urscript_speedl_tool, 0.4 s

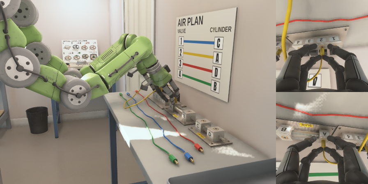R 141 256 911, 50 83 25, -46 1 89, 27, tips 18 -21 146, 18 21 146, -18 13 147, -18 -4 147. L 91 246 1086, 53 84 6, -10 -1 99, 26, tips 18 21 147, 18 -21 146, -18 -8 147, -18 9 147. Base. Camera 321, 0 24 97, 100 1 0

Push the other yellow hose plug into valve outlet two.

speedl(in_tool([0.000, 0.000, -0.001, 0.00, 0.00, 0.00]), a=5) # right
rq_move(201) # right
set_thumb([0.000, 0.000, 0.000]) # right
set_index([0.000, 0.000, 0.000]) # right
set_middle([0.000, 0.000, 0.000]) # right
set_ring([0.000, 0.000, 0.000]) # right
speedl(in_tool([0.023, -0.001, 0.038, 0.00, 0.00, 0.00]), a=5) # left
rq_move(203) # left
set_thumb([0.000, 0.000, 0.000]) # left
set_index([0.000, 0.000, 0.000]) # left
set_middle([0.000, 0.000, 0.000]) # left
set_ring([0.000, 0.000, 0.000]) # left
set_base([0.000, 0.000, 0.000])
